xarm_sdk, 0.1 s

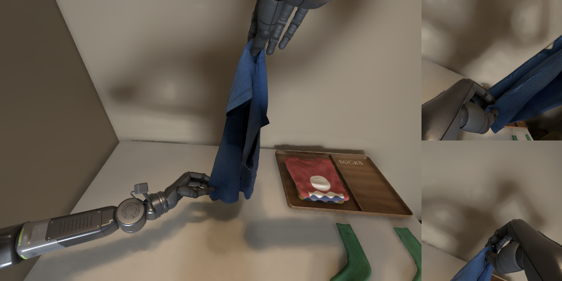R 411 -33 1407, 38 17 -91, 93 -5 38, 0, tips 16 45 122, 22 59 126, 4 57 124, -12 52 122, -27 54 109. L 377 34 1036, 2 -99 -15, -100 -2 0, 0, tips 17 -46 121, 22 -59 125, 4 -56 124, -13 -53 122, -28 -55 109. Base. Head 6 41. Camera 75 9 1491, 75 7 -66, 10 -100 0
right.set_servo_cartesian([411.2, -33.2, 1407.4, 157.6, -10.3, 91.4])
right.set_gripper_position(0)
right.move_thumb(15.6, 44.8, 121.9)
right.move_index(21.7, 58.9, 126.1)
right.move_middle(4.0, 57.1, 124.3)
right.move_ring(-12.0, 52.4, 122.0)
right.move_little(-27.2, 54.0, 109.2)
left.set_servo_cartesian([377.0, 33.6, 1035.9, 179.8, -81.7, -88.8])
left.set_gripper_position(0)
left.move_thumb(16.7, -46.4, 120.7)
left.move_index(21.6, -58.6, 125.1)
left.move_middle(4.4, -56.2, 123.9)
left.move_ring(-12.5, -53.4, 121.8)
left.move_little(-27.8, -55.3, 109.3)
base.move(0.0, 0.0, 0.0)
head.move(5.6, 41.4)

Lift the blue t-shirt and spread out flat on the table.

right.set_servo_cartesian([411.1, -33.2, 1407.6, 157.5, -10.2, 91.5])
right.move_thumb(17.4, 61.3, 114.4)
right.move_index(20.1, 42.9, 119.8)
right.move_middle(4.6, 52.6, 122.5)
right.move_ring(-12.0, 52.7, 122.0)
right.move_little(-27.1, 54.0, 109.2)
left.set_servo_cartesian([377.6, 36.4, 1035.9, 180.0, -81.5, -89.0])
left.move_thumb(17.7, -60.4, 113.8)
left.move_index(20.4, -45.1, 119.9)
left.move_middle(4.6, -52.6, 122.2)
left.move_ring(-12.5, -53.9, 121.8)
left.move_little(-27.8, -55.8, 109.3)
base.move(0.2, -0.2, 0.0)
head.move(5.7, 41.4)
